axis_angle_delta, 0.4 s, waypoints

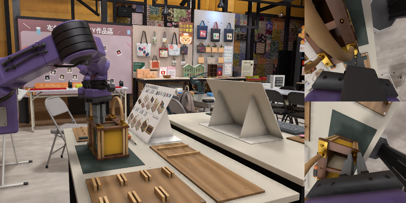R 407 -129 157, 0 0 -100, -90 -44 0, 15. L 420 69 146, -1 0 -100, -84 54 1, 8. Base. Camera 142 -1082 363, 46 88 -14, 89 -46 0

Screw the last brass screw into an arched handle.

right position: 0.0 0.0 0.0
left position: 0.1 0.1 -0.1; rotation: -0.13 -0.08 -0.99 3.3; gripper: 0.0
base: 0.0 0.0 0.0
